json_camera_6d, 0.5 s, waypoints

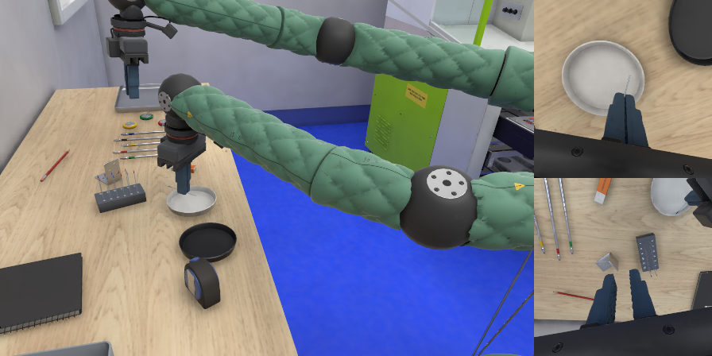R -298 -192 916, -10 88 47, 49 45 -75, 18. L -183 21 906, -9 85 52, -41 44 -80, 0. Camera 541, 2 -86 -51
{"right": {"position": [-0.298, -0.192, 0.916], "rotation": [0.866, -0.155, 0.476, 0.491, 0.452, -0.745], "gripper": 0.018}, "left": {"position": [-0.183, 0.021, 0.906], "rotation": [0.909, 0.281, -0.309, -0.409, 0.444, -0.798], "gripper": 0.000}}

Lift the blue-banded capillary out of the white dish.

{"right": {"position": [-0.298, -0.192, 0.916], "rotation": [0.866, -0.155, 0.475, 0.490, 0.452, -0.746], "gripper": 0.018}, "left": {"position": [-0.217, -0.037, 0.892], "rotation": [0.709, 0.704, 0.052, -0.367, 0.430, -0.825], "gripper": 0.001}}
